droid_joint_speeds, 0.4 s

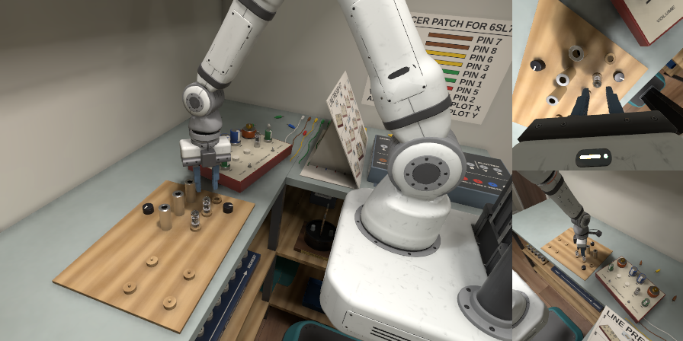R joints -1 28 122 0 30 50, 497 9 102, 0 0 -100, -76 -65 0, 31. Torso joints 521. Base. Camera 174 556 537, 29 -80 -52, -93 -37 6

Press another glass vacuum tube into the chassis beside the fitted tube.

[0.00, 0.14, 0.00, 0.00, -0.14, -0.01, 0.72, 0.000, 0.000, 0.000, 0.000]
